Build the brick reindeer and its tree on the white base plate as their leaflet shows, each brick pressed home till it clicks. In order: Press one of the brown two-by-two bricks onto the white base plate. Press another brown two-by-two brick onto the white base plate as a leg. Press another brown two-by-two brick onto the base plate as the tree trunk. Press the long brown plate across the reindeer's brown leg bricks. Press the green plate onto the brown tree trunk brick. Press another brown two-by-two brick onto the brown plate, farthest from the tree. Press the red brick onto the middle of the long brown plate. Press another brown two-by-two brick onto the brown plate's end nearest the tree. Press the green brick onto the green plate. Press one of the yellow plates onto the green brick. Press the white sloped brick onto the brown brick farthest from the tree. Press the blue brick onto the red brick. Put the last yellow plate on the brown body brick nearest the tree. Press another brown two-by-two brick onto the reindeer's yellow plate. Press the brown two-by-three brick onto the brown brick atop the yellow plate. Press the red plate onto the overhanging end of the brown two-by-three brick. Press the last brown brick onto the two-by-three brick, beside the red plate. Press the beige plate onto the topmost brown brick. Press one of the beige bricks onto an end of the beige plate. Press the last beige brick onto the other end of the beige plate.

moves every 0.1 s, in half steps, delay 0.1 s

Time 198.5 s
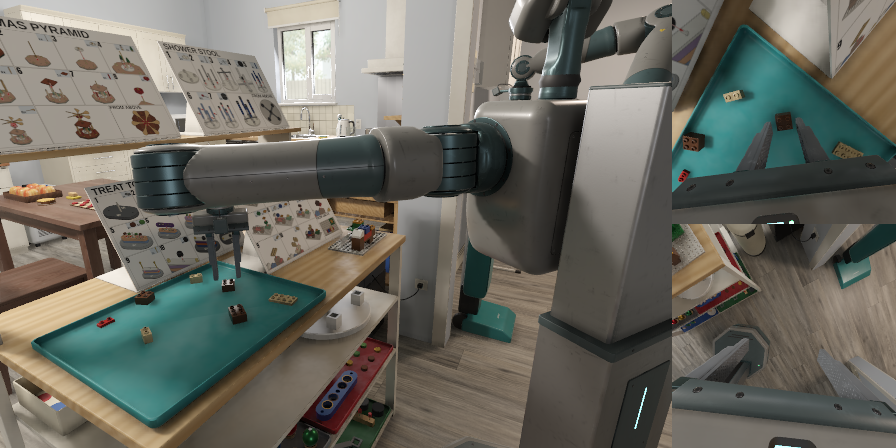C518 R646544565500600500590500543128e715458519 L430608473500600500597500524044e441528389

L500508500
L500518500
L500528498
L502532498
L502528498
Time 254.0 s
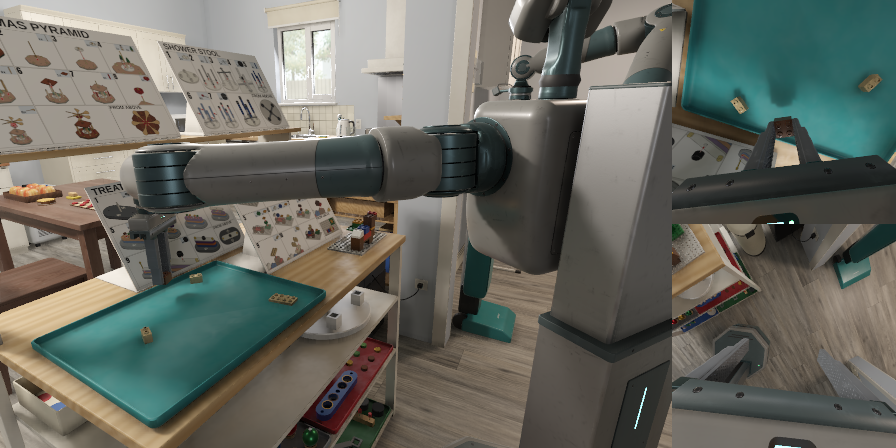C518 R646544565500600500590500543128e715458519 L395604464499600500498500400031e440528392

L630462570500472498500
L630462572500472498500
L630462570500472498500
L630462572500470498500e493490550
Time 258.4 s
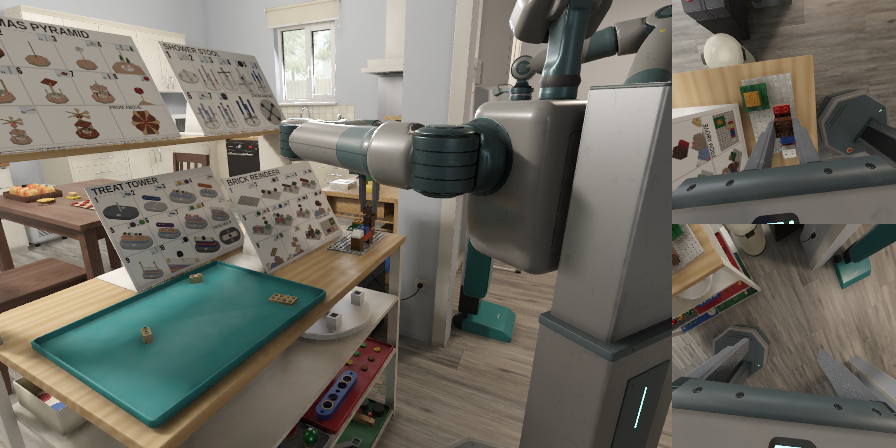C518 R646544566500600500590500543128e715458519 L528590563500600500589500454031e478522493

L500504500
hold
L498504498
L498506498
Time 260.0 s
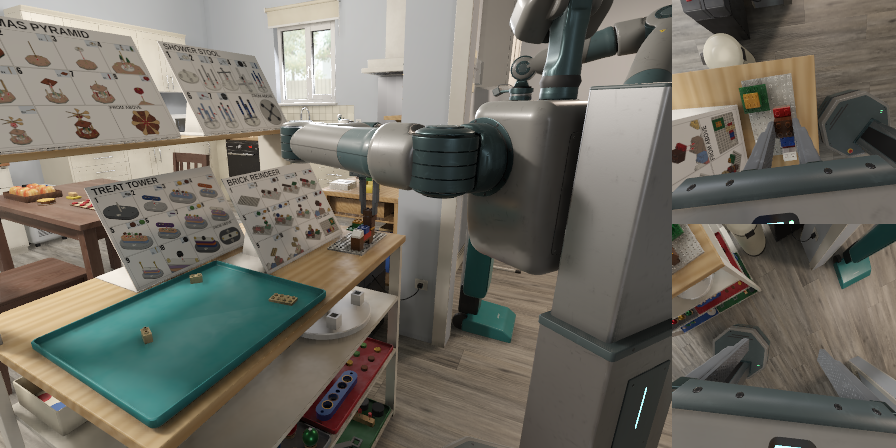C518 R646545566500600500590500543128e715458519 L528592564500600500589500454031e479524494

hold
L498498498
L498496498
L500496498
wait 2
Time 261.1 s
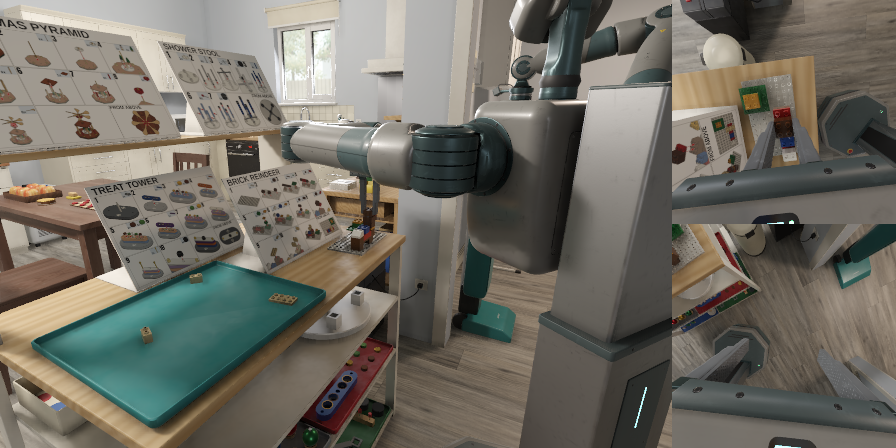C518 R646544566500600500590500543128e715458519 L528592564500600500589500454031e479524494

L499520496
L497524495
L497524495
L497518495
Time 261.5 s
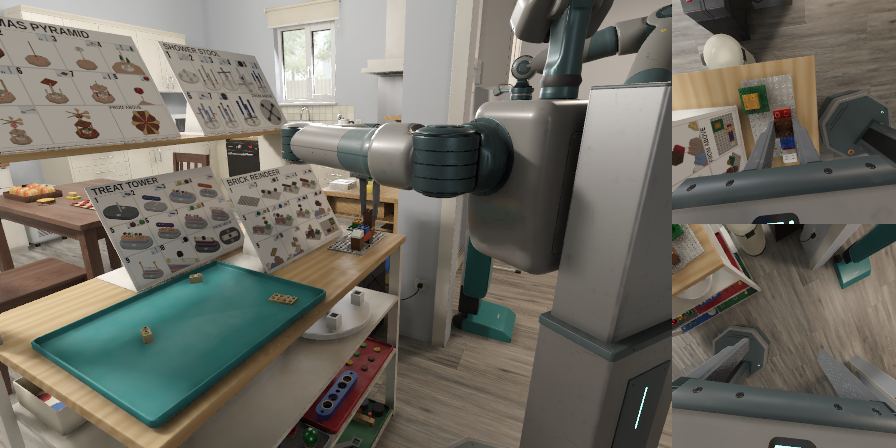C518 R647544565500600500590500543128e715458519 L528593564500600501589500454031e479525494

L497510495e502502502
L499502496e503496503
L499498496
L499496496
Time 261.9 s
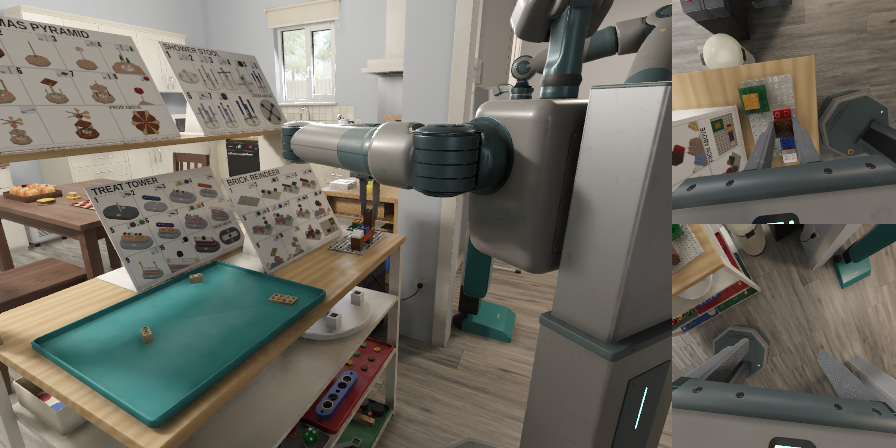C518 R646545566500600500590500543128e715458519 L528593564500600500589500454031e479524494

hold
hold
hold
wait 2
L498496498500498500539
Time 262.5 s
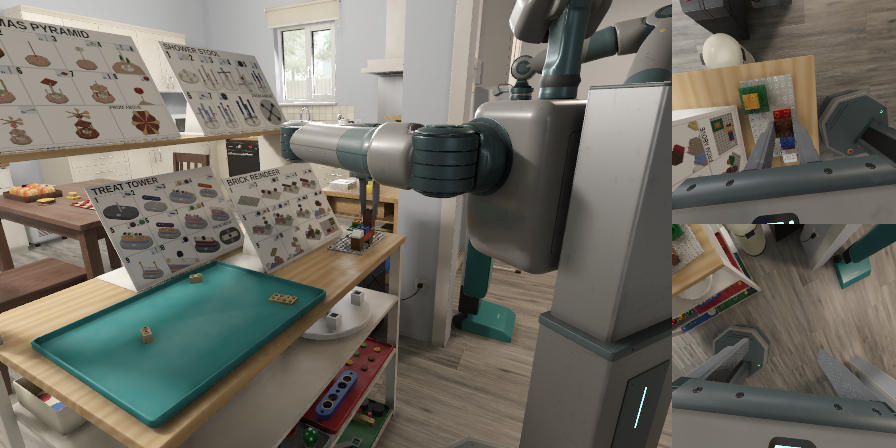C518 R646544566500600500590500543128e715458519 L528593564500600500589500454031e479524494

hold
hold
hold
L497488493
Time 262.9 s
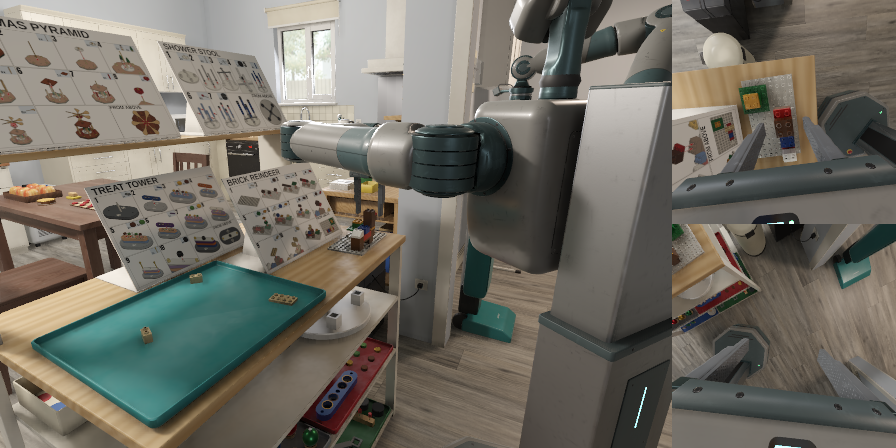C518 R646544566500600500590500543128e715458519 L528592564500600500589500454070e479523494

L494472489
L483466467
L465480437
L447500404500498500500
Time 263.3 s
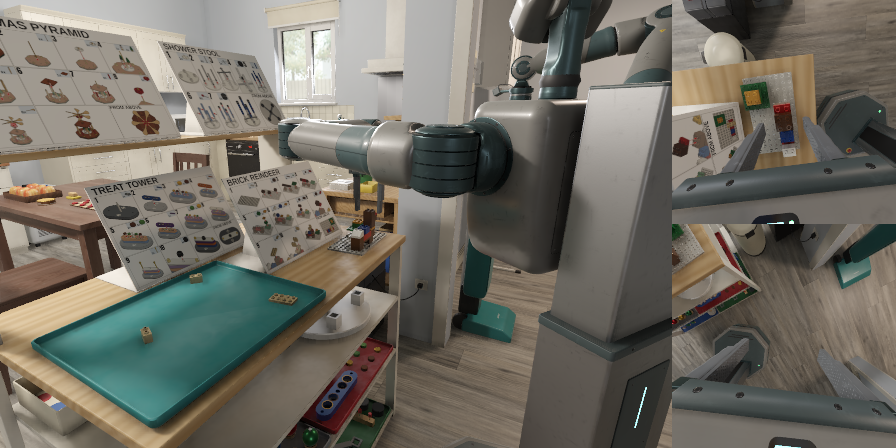C518 R646545566500600500590500543128e715458519 L527589561500600500589500454070e478522493

L433514385e411506411
L429518376500496500500
L428520372
L428520372498496500500
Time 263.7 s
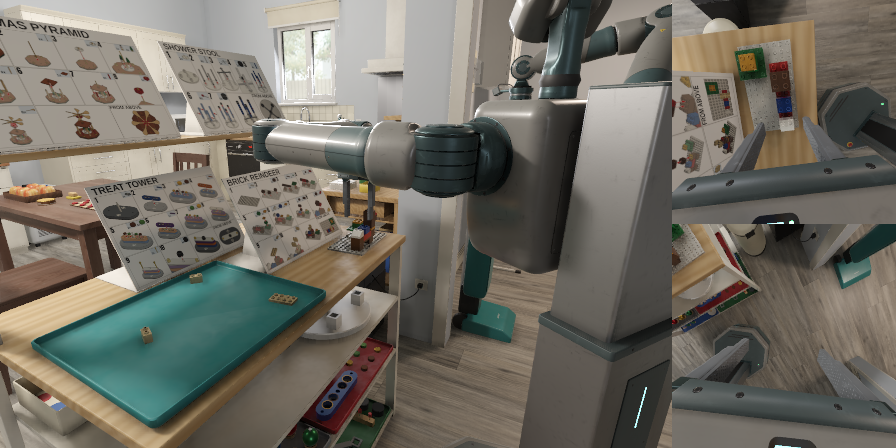C518 R646544565500600500590500543128e715458519 L517591544500600501590501456070e465522480

L428520370498496500500
L428520372498496500500
L428520370498496500500
L428520372498496500500e442508371
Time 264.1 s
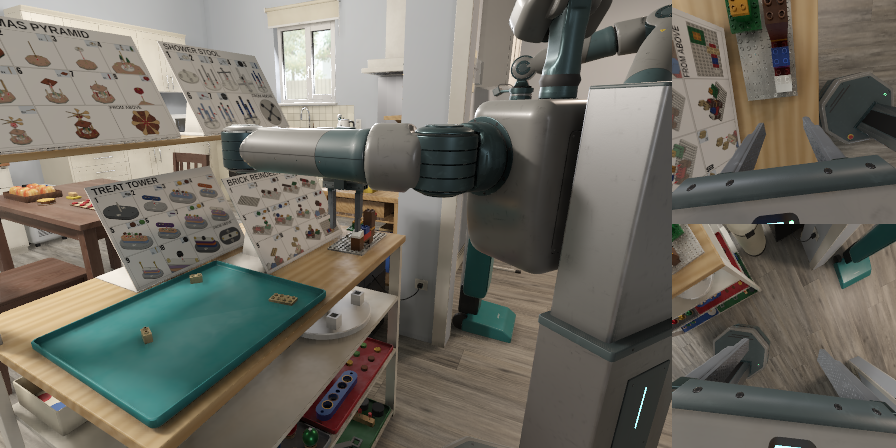C518 R646544566500600499590500543128e716458519 L506594524500600501591501458070e452524461

L428520372498496500500
L428520372498496500500
L428520372498496500500
L428520372
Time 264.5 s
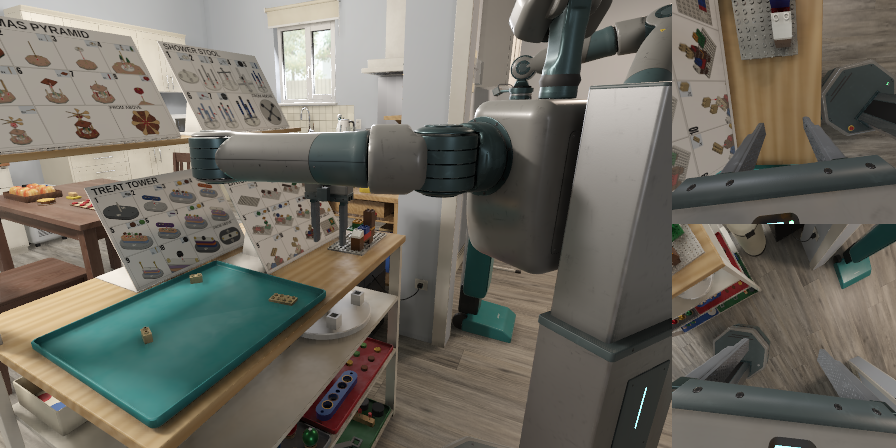C518 R646544565500600500590500543128e715458519 L493598501500600501592500460070e441526433

L430518372498496500500
L430520372
L430520372498496500500
L431518376
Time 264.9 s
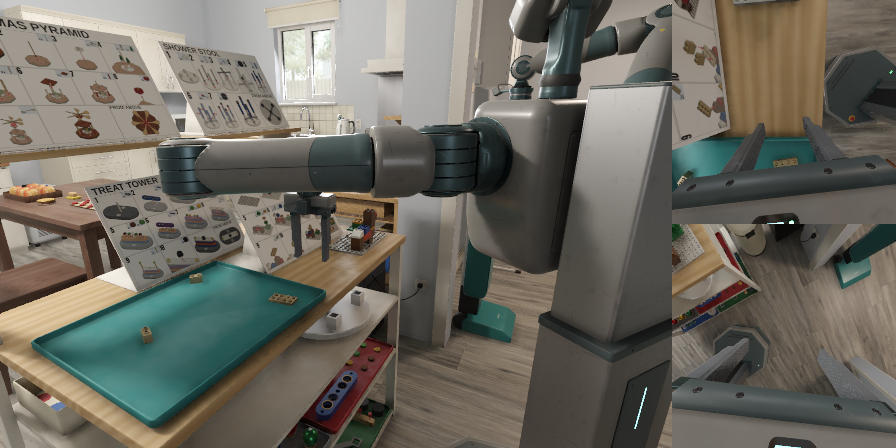C518 R646544565500600500590500543128e715458519 L483601483500600501592500461070e439528413

L434518381500496502500
L440516393
L449514405500496502500
L463516428
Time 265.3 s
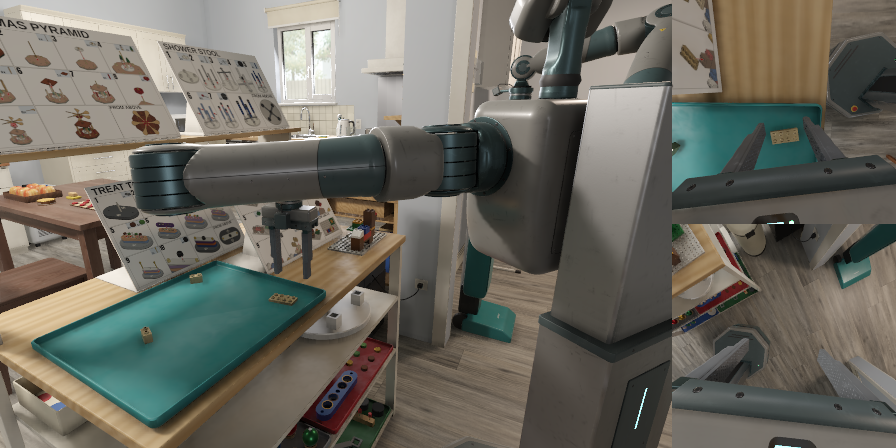C518 R646544565500600500590500543128e715458519 L472604465500600501593500463070e441528388

L475522454
L487524475
hold
hold
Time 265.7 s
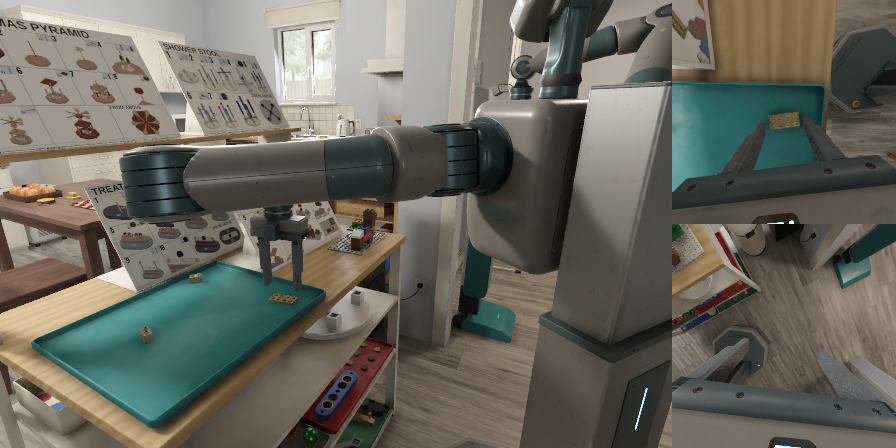C518 R646544565500600500590500543128e715458519 L468607457500600501593500464070e444527377

hold
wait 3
L502498500
L503498503
hold
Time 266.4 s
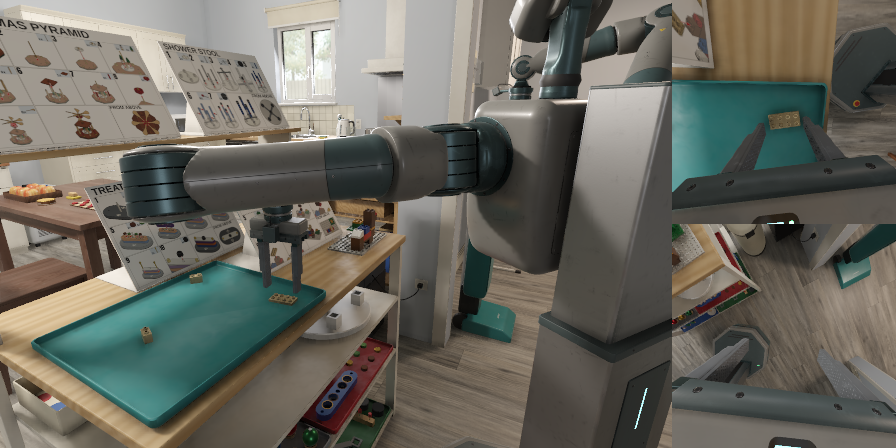C518 R646544565500600500590500543128e715458519 L468608457500600500593500464070e444527376

hold
hold
hold
L501504496
L501508496
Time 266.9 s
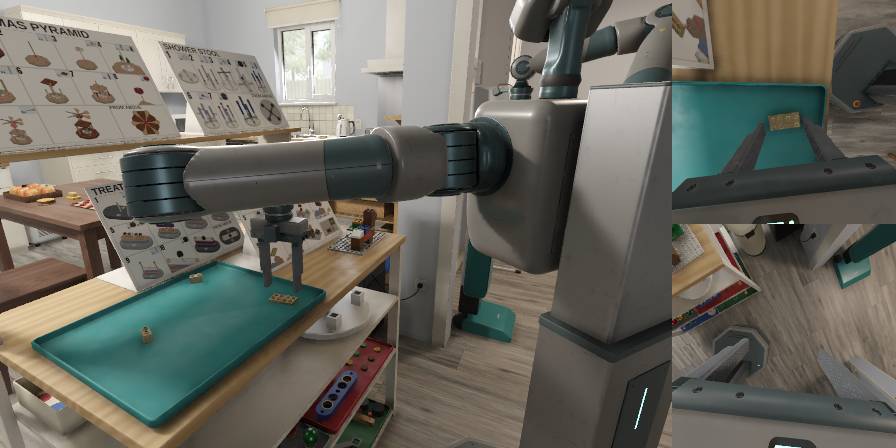C518 R646544565500600500590500543128e715458519 L468608457500600500593500464070e444527377

L501516496
L503522497
L502528498
L502530498
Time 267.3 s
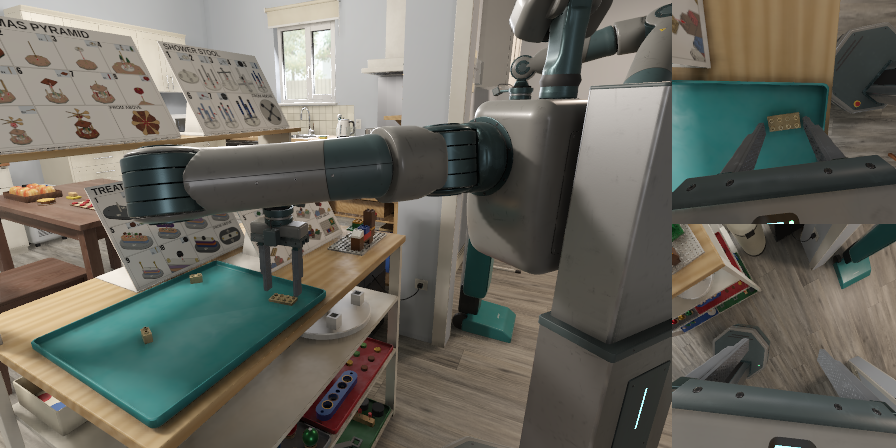C518 R646544565500600500590500543128e715458519 L468611457500600500593500464070e444528377

L500526498
L500520498
L500512500500500500500
hold
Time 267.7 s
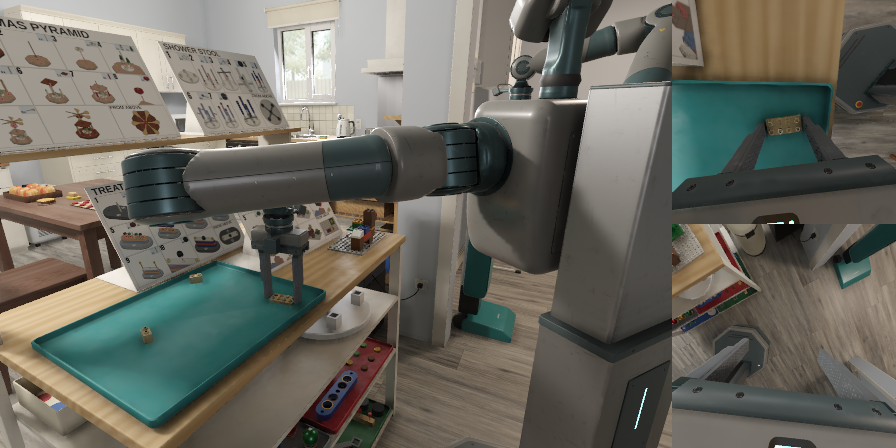C518 R646544565500600500590500543128e715458519 L468615457500600500593500464070e444529378

hold
L502498498
hold
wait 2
L500498498500500500497
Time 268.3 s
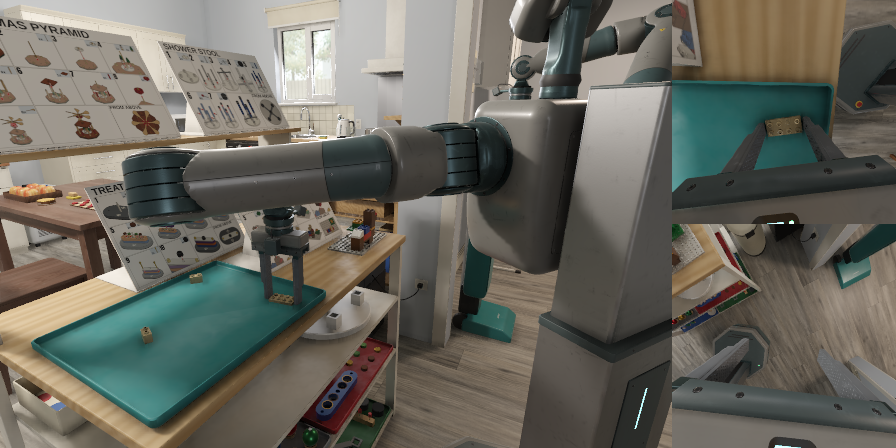C518 R646544565500600500590500543128e715458519 L468616457500600500593500464070e444529378

hold
L500498498500500500497
hold
L502498500500500500497
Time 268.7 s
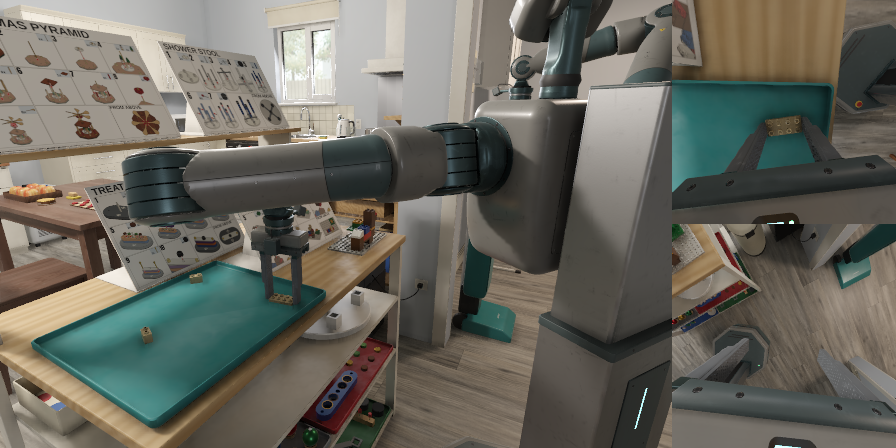C518 R646544565500600500590500543128e715458519 L468616457500600500593500464063e444529378

hold
L502496500
L502476498
L505454505
L521442533
